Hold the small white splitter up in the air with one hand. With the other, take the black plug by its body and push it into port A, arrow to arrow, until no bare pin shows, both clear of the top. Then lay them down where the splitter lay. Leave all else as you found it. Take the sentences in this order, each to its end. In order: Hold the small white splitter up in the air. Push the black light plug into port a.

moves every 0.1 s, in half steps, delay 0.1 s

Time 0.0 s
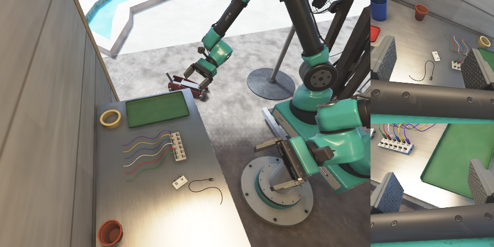C553 R505657427430533436432500574094 L546622305405522479475480595094

hold
R501500489501502496500 L492506502499502496500
R503500474505506488500 L479514506495506489500
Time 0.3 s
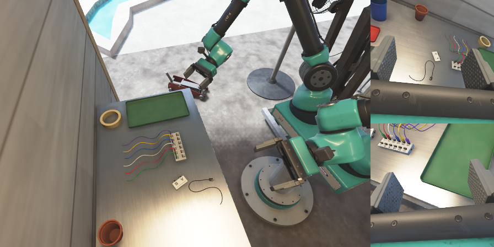C553 R505657427430534436433500574094 L546622306405522479475480595094

R503500461507510483500 L467520508493512483500
R505500453508512479500 L459526510492514481500
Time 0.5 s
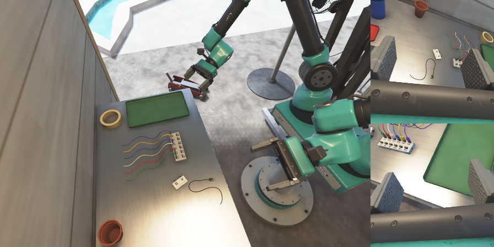C553 R505657424431538439435502576094 L543624306405526481476484596094

R508502443509512474500 L452532512490518480500
R508502437510514472500 L446536514489522476500
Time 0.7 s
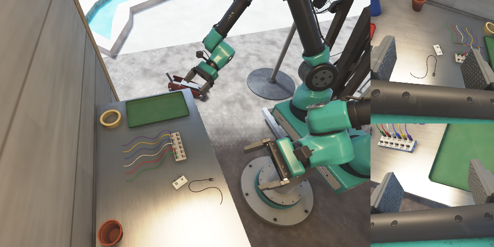C553 R505657420431544443438504578094 L540627307406531485480487597094

R509502433512516471500 L442538515489524476500
R508502431512516469500 L443538517489526478500
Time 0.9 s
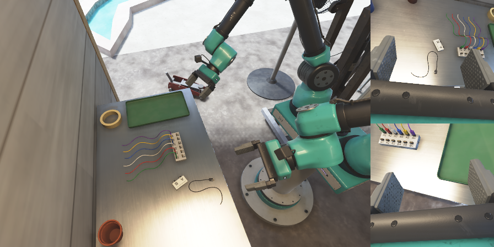C553 R506657413433553448442507581094 L534631308408538490487492599094

R509502439509512474500 L452532514492524481500
R505500455507510481500 L464524511496520487500
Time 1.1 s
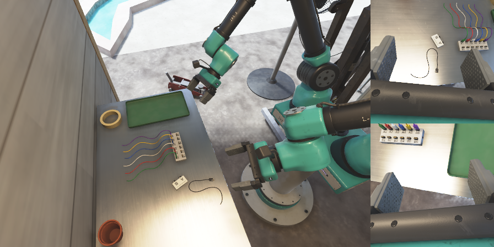C553 R507657404438565456450510586094 L526636311412547499498498600094

R505502467508510485500 L470520511497516490500
R505502467506508486500 L471520509496514493500
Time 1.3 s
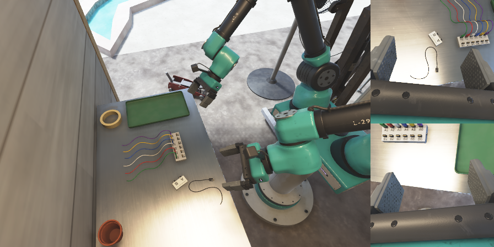C553 R508658400440570460454511588094 L523638312414551504505499600094

R508502456506508479500 L466524510495520491500
R510502443509512474500 L456534513495526489500
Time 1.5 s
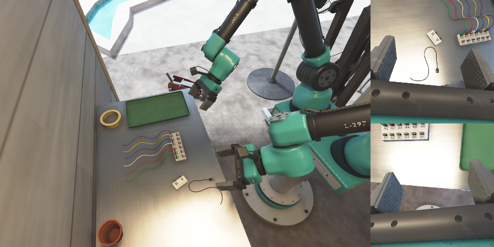C553 R509658396443574464457511590094 L519641313416554508510501599094

R511502434510514470460 L446542516496532487481
R510502430510516470460 L444542517497534490500
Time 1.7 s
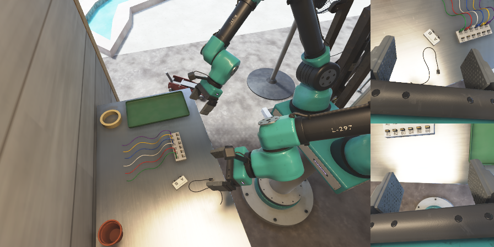C553 R510658390449581470463511592094 L514645314420558516521502598094

R511504432510516470460 L448540516498536494500
R512504430512514469460 L448542516499536496500
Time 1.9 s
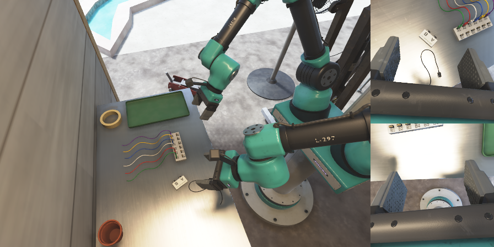C553 R511658382457587476470511595079 L508650316425561526533502594080

R513504431512514469463 L451544517499536498500
R510504430512516471500 L455546516502536499500
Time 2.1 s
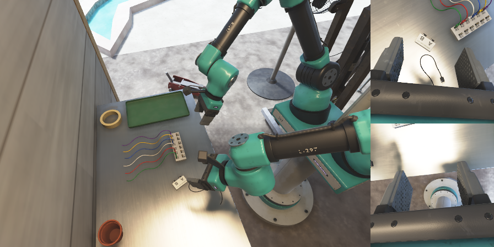C553 R512659375466593482477510597061 L503654318430562535546502589075

R511506432512516471500 L458548515502536501500
R511508434510516472500 L464548513503534503500
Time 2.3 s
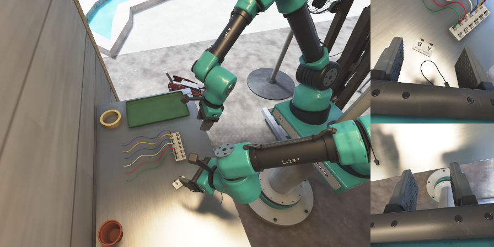C553 R514659367476596489484507598043 L498660320436562545558501582075

R511510440508514472500 L471548509505530503500
R509512447508512477500 L479544506505526503500
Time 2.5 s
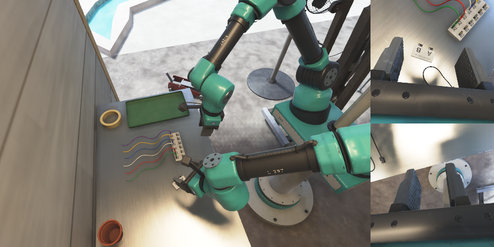C553 R515660362483598493489505599038 L495664321440561551565501576075

R507516460507510481500 L487536506504522505500
R506518471506508484500 L495530504504518505500
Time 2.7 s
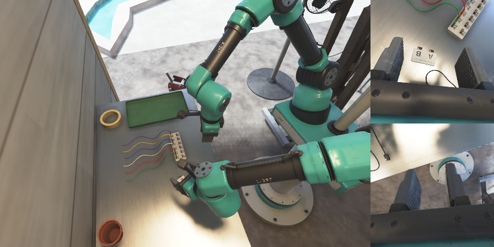C553 R516661357492600496494503600038 L493668321445560558573500569075

R504516484503504489500 L499522502502512501500
R500508494503502495500 L500512500502506499500
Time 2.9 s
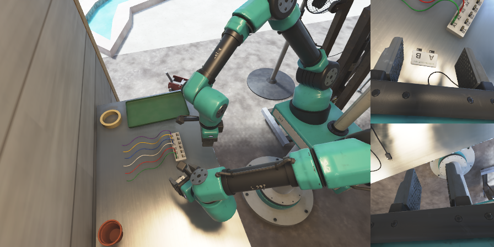C553 R516663353499600499498501600038 L492672322449558564578501563075

R499502498
hold
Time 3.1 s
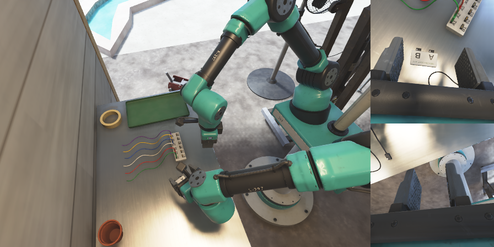C553 R516664353500600500498500600038 L492673322450558565579500561075

hold
hold
L496518499
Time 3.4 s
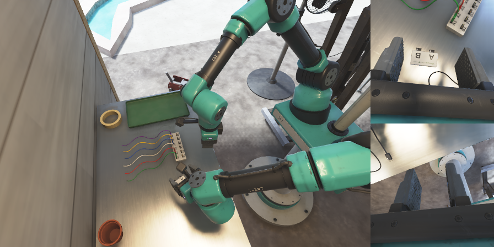C553 R516664352500600500499500600038 L492673322450557565579500561075

L492536500
L492550500
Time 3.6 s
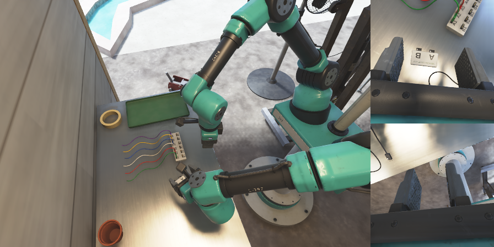C553 R517664352500600500499500600038 L492673322450557565579500561075

L494552500
L496548499
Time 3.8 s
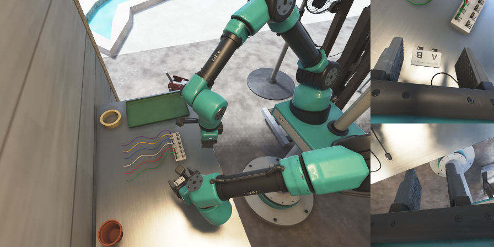C553 R517664352500600500499500600038 L491678322450557565579500561075

L496540499
L498530499
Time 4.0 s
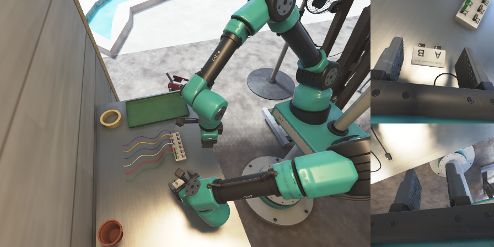C553 R516664352500600500498500600038 L490685322450557565579500561075

L500522500
L502510499
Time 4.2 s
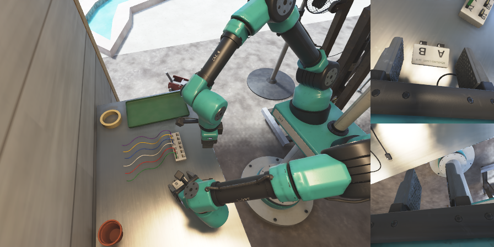C553 R516664352500600500498500600038 L490689322450557565579500561075

hold
hold
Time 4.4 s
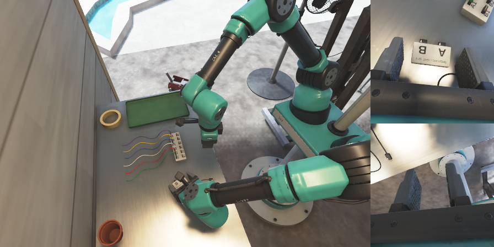C553 R516664352500600500498500600038 L490690322450557565579500561075

L501500502500500500460
L501500502500500500460
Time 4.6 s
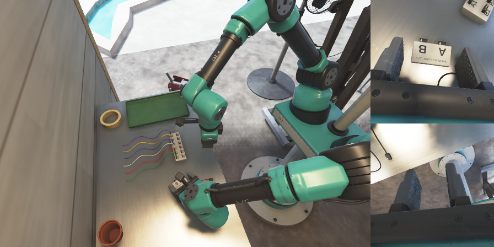C553 R516664352500600500498500600038 L490690322450557565579500561075

L498500501500500500460
L498500501500500500460
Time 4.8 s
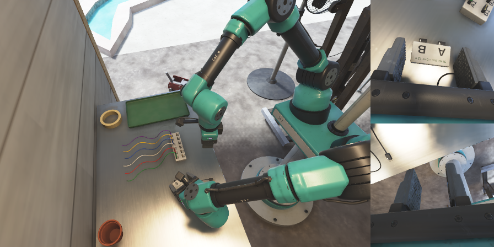C553 R516664352500600500498500600038 L490690322450557565579500561065

L500500500500500500460
L500500500500500500490
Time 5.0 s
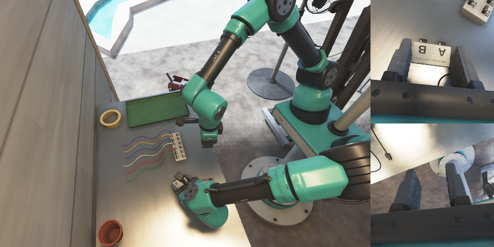C553 R516664352500600500498500600038 L490690322450557565579500561054

L500500500500500500490
L500500500500500500490
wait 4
L504484499
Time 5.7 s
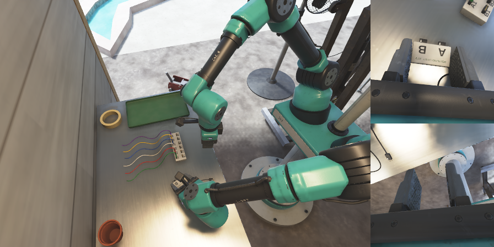C553 R516664352500600500498500600038 L490690322450557565579500561054

L507468496498500501500
L513456488493496506500
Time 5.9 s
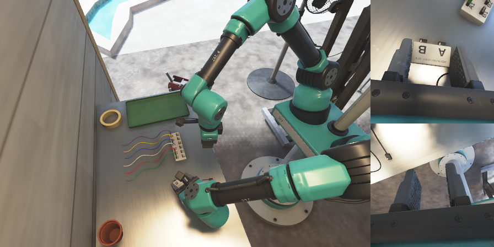C553 R517664352500600500498500600038 L491688322450557565579500561054

R499500498 L523452479491494511500
R501504481 L538446468486492515500
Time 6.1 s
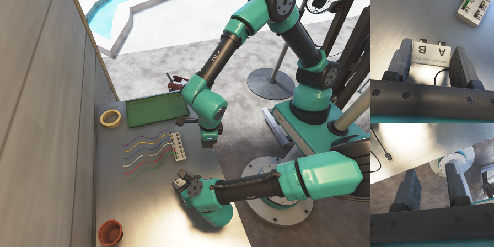C553 R516664352500600500499500600038 L492683320447558562578504563054

R502510460 L552446457482490518500
R504516443 L564450448481488520500
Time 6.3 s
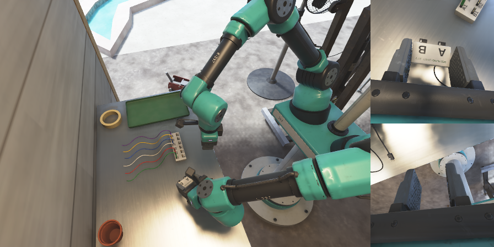C553 R517665350500600500498500600038 L497677316441558557575513565054

R503520432 L570454441481488520500
R503530426500502500500 L571460439481488520500
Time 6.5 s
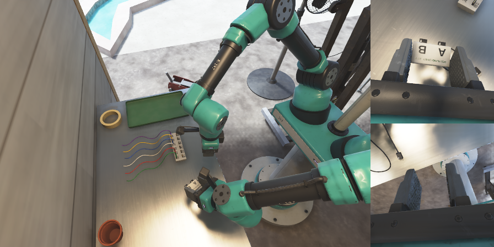C553 R517667343500600500498500600038 L504672310434557549570524567054

R503540426 L572464441481490520500
R504550436 L566470447482492518500
